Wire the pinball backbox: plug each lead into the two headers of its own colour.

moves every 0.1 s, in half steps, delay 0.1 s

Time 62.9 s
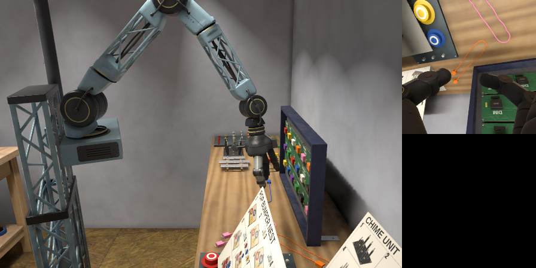C516 R555630525516598486530509595040t500463661i530625657m500526660r470623658e479468540

R528542608503460492500t500507498
R528540608503458492500t500506500
R527540606506458493500t500499502i500498501m500493497r500500499
R526540604506458493500t500502501i500499500m500499500r500502498
R526542604506458493500i500500499m500501501r500503497
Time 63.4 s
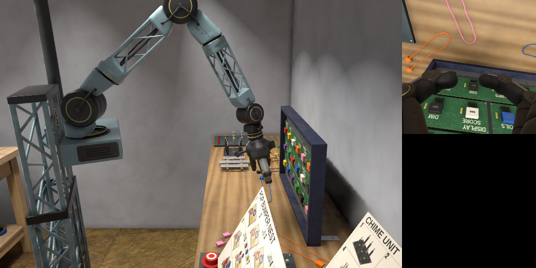C516 R562641552524597496494506600029t500470658i530623658m500523659r470622660e487476546

R527540606506458493500
R527540606507458495500t500502500
R528540603507458495500i500500501m500501500
R528542603507458495500i500500501
R527542606507458497500i500500501
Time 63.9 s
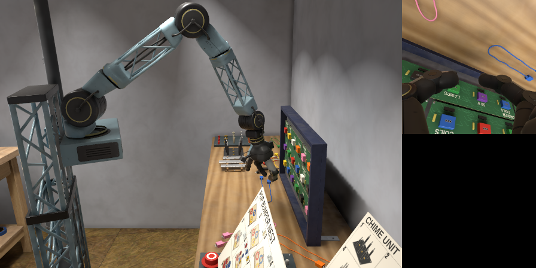C516 R570651579527596510458503591030t500472658i530625656m500525660r470622659e496488548

R527542606507458497500
R528540603509460496500
R526540604509458496500
R527540606508458499500
R528542603508458499500
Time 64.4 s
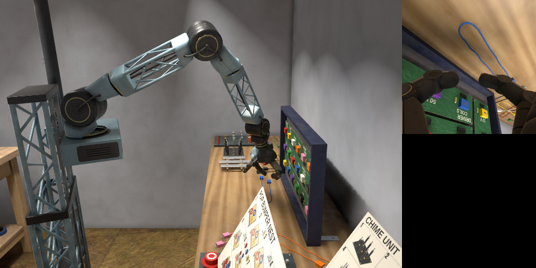C516 R576662607523594525428499569030t500472658i530624657m500525660r470622659e507509542

R528542603508460499500e538618482
R526542604510460498500e534624492
R523542597509458501500e526628495
R520546578509458501500e522632500
R515548557509460501500
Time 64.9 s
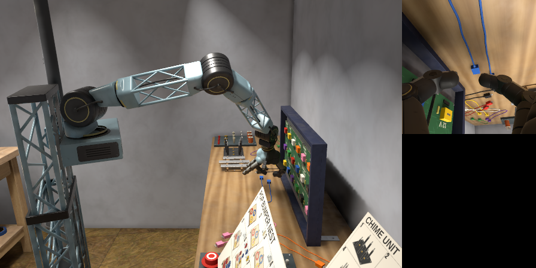C516 R583672633511592536408496538030t500472658i530624657m500525660r470622659e514541540

R508546540509464501500
R508534525506472500500
R510524513505480502500
R502512506503490501500
hold
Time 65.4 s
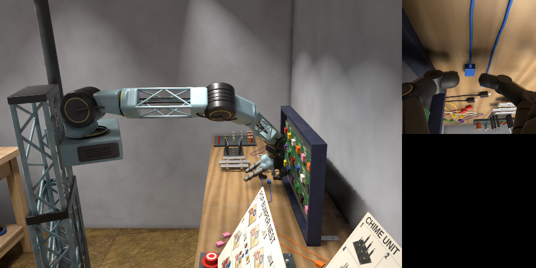C516 R585682641500590543401493514029t500473658i530624657m500525660r470622659e515560541

R498500501
hold
hold
R498506505
R496514510500498500500
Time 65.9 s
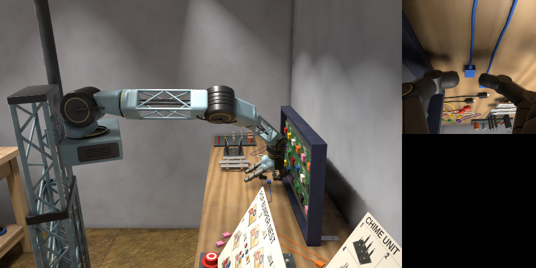C516 R585682641500590543401494513029t500473658i530624657m500525660r470622659e515560541

R495522515
R498524516
R499522513
R499520509
R500516504
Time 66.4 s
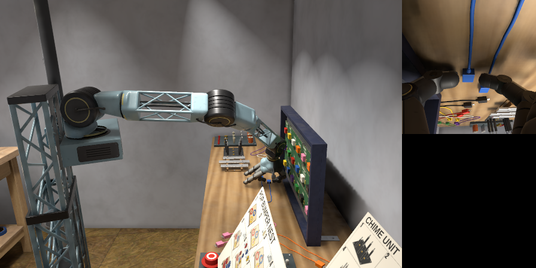C516 R584687645500590543401494512029t500473658i530624657m500525660r470622659e515565545

R501512502
R499508503
R499508503500498500500i500501499
Rt500498502
hold
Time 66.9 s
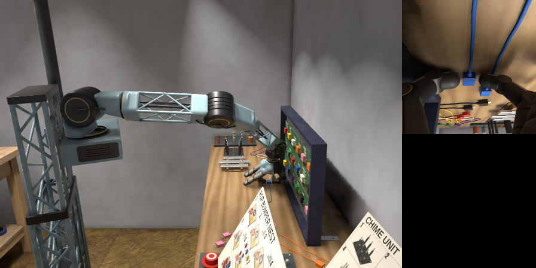C516 R584689645500591543401495512028t500474656i530626656m500525660r470622659e515565546

Rt500499502i500499501m500498500r500503497
Rt500503502m500495500
Rm500495500
R496506502t500503501m500495500r500503497
Rt500503501m500495500
Rm500495500
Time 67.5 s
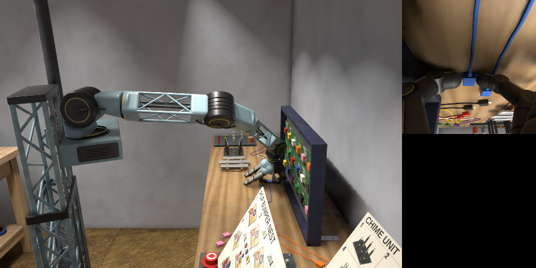C516 R585689645500591542401495512020t500477657i530626656m500520660r470621660e515565546

Rt500503501m500495500
Rt500499500i500499501m500498499r500503497
Rt500501499i500496504m500496497r500500499
Ri500492507r500496503
Rt500503500i500491508m500495498r500495504
Rr500496503
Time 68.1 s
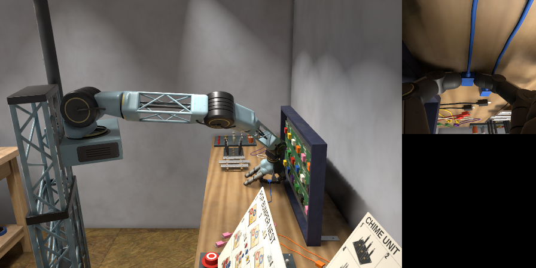C516 R584689645500591542401494512016t500477656i530624658m500517659r470615665e515566546

Ri500490508r500498501
Ri500489508
hold
Rt500504499m500494497r500504497
R503504501t500507497m500489494
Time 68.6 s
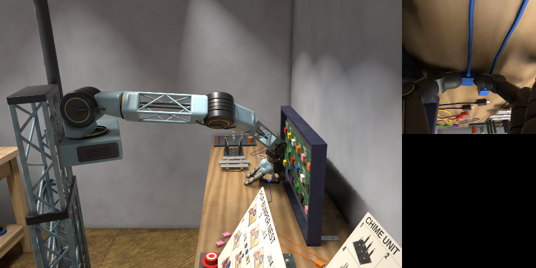C516 R584688645498591542401492511016t500478657i530618663m500517660r470606671e515566546

R502498499t500510495i500493505m500484491r500505497
R501482493501504493500i500492506r500503498
R498468486501510493500m500484492r500502499
R493458477500524494500i500496503
R484458472500536496500t500508497m500487494r500499501
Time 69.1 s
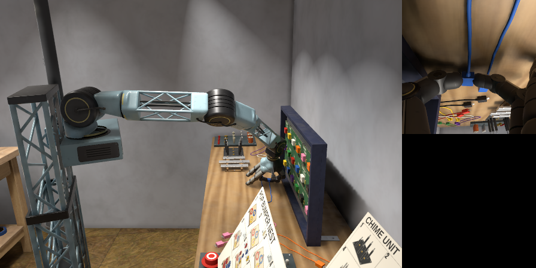C516 R583684643501590543402494516014t500479657i530607671m500516659r470610669e515557542

R479462472500546496500t500509496m500485493
R479470470499550498500t500510495m500484492
R479470472499552498500
R479472470497552499500
R479472472498552501500
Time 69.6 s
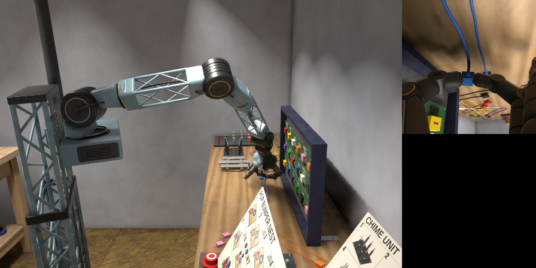C516 R579676636521590538417496555014t500479657i530607671m500516660r470608670e511526552

R487476473498550501500
R491480478497546499500
R495482483497546499500
R502488490496548500500
R512494493496548500500
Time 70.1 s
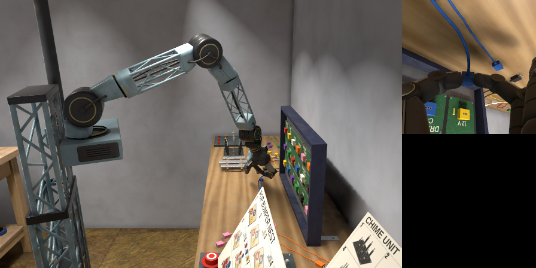C516 R576670629535590526447496585014t500479657i530607671m500516660r470608670e500509580

R520498496496552500500
R523498499496556500500
R525500503496556500500
R523502503496554500500
R518504501496542500500
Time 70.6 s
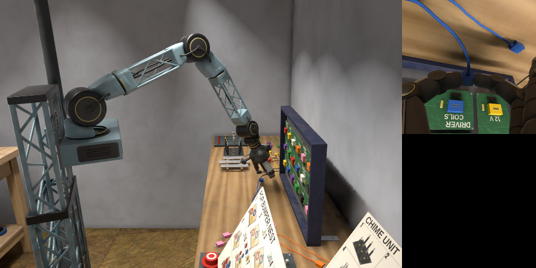C516 R582669628542590506491497600014t500479657i530607671m500516660r470608670e489512607

R510502502497526499500
R502502504497512499500
R498504501
Rt500508496m500488494r500499500
Rt500505498i500499500m500492497
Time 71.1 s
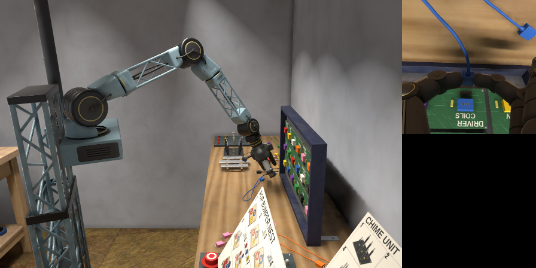C516 R584669628543590497508499600014t500479657i530607671m500516660r470608670e485515614

R500500500t500504498m500493497r500498501
Ri500501499r500495503
Rt500505498r500494503
Rt500508496i500508495m500487493r500497501
Rt500511494i500507496m500483490r500498501
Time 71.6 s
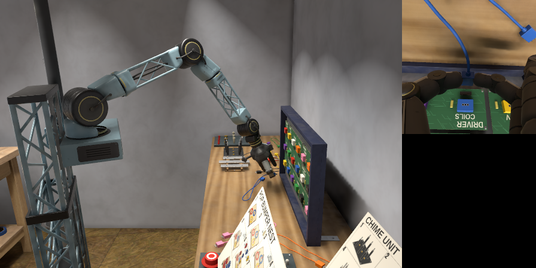C516 R584669628543590497508499600015t500478657i530603674m500516661r470602673e485515614

Rr500496502
Rt500512494i500502499m500482490r500495502
Rm500482491r500496502
Rr500497501
Ri500508494r500504498
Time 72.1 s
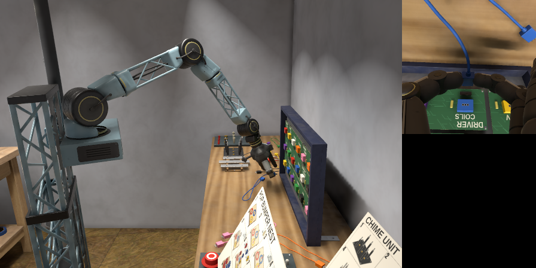C516 R584669628543590497508499600013t500479657i530608671m500516660r470597675e485515614

Rr500518489
Rr500521487
Ri500508493r500521486
Ri500508493r500515488
Ri500508493r500510492
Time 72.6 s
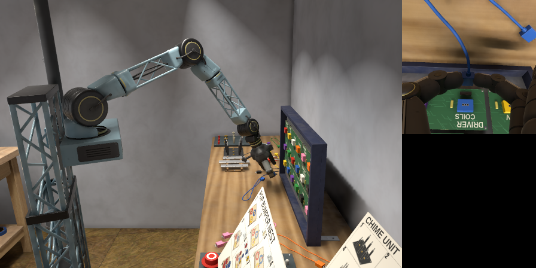C516 R584669628543590497508499600013t500479657i530614666m500516660r470620661e485515614

Ri500508493
Ri500508493
hold
hold
R506496498
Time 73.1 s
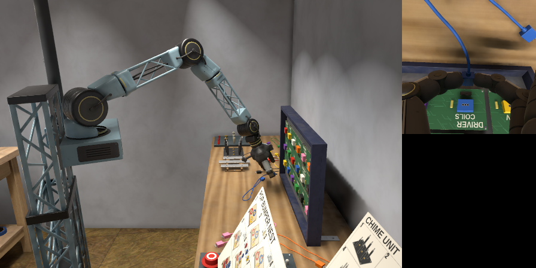C516 R584669628543590497508499600013t500479657i530617664m500516660r470625657e485515614

R512492497501498502500
R520486496503496503500e523490462
R526482494e527488456
R522484495503496501500e521490463
R516488497
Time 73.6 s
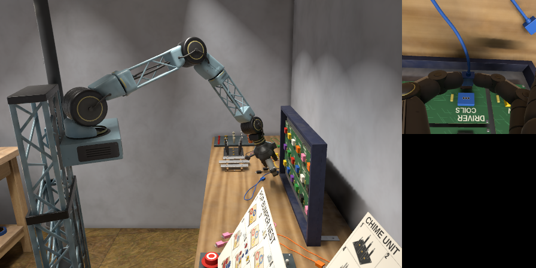C516 R589666627542591500506498600013t500479657i530617664m500516660r470625657e489513607

R508494499501498502500
hold
hold
hold
R513494499
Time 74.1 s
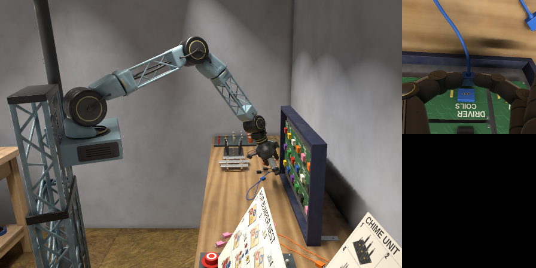C516 R590665627541591500505498600013t500479657i530617664m500516660r470625657e490513605

R524486496499502503500
R526488495
R521496498501500502500
R515500500
R513498499
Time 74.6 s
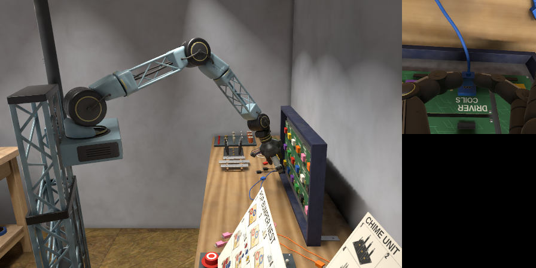C516 R595663626540592500505498600013t500479657i530617664m500516660r470625657e493515601

R508500499
R508500499
R509500501
R510500498
R510502498
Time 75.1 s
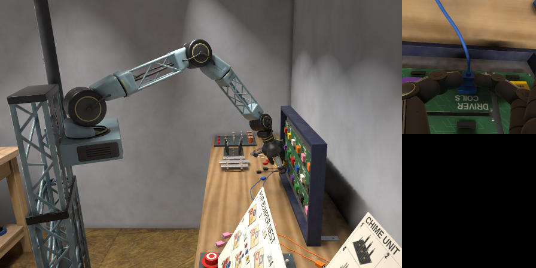C516 R597664626540592500505498600013t500479657i530617664m500516660r470625657e494516601

R513502499
R513502499
R514502498
R517504499
R517504499
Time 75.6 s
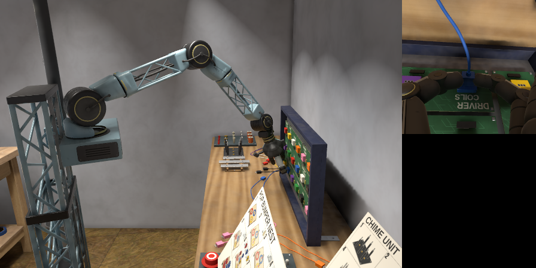C516 R599664626540592500505498600013t500479657i530617664m500516660r470625656e495517600

R513502499i500508493
R513504499r500505495
Ri500508493
Ri500507494
Rt500509496i500504496m500486494
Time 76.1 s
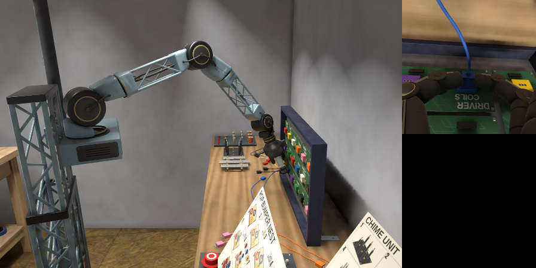C516 R599664626540592500505498600013t500479656i530623659m500516660r470630652e495517600

R506502500t500503499i500499501m500495498r500498502
R500502500t500499500i500496503m500499500
R498502501i500496504m500501500
Rt500499500i500498502
R496500500t500499500i500498502m500501500
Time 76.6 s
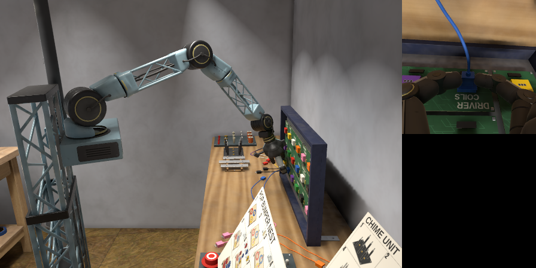C516 R598664626540591500505498600017t500477657i530621660m500518660r470628654e495517600

R488494498t500497500i500499500m500502500
R472484501t500493500i500501499m500508499r500499501
R457478505500496500500i500503497m500509499r500498502
R445482519500488500500t500496501m500506500r500497502
R440496534502476499500t500500501m500502500r500498502
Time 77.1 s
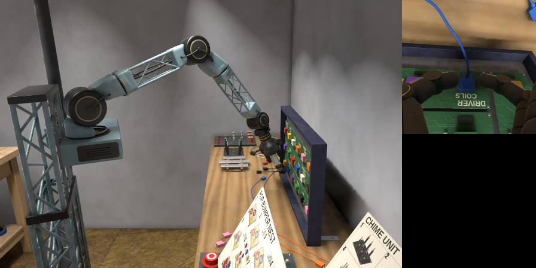C516 R590660628540591502502497600031t500471657i530619662m500526660r470626656e491510602

R442516553502462499500i500505496r500499501
R443532565502450499500m500499500
R444544573502444499500i500505496
R449546576504440500500i500504496
R462548564504438500500
